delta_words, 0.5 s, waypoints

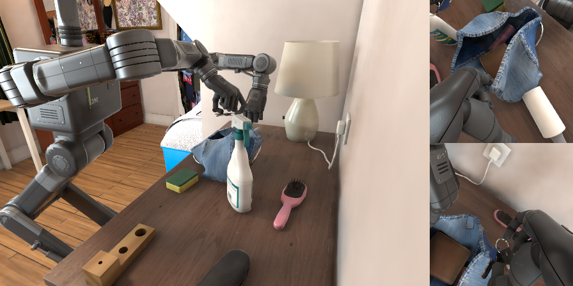R 42 264 828, 3 100 3, 90 -2 -44, 25, tips 16 19 107, 17 73 108, 6 46 63, -10 43 56, -22 42 51. L 138 338 975, 10 92 37, 48 -37 80, 67, tips 15 12 123, 16 -96 126, 6 -43 75, -10 -40 66, -21 -39 60. Base. Camera 472, -1 40 92, 100 2 0

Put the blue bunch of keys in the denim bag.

R right 30 down 60 away 40 tipnear 1 ccw 8 tipright 1 close 15t500506498i500494498m500499501r500499501l500500500 L away 1 tipaway 0 close 1t500500500i500498499m500500500r500500500l500500500 B500500500
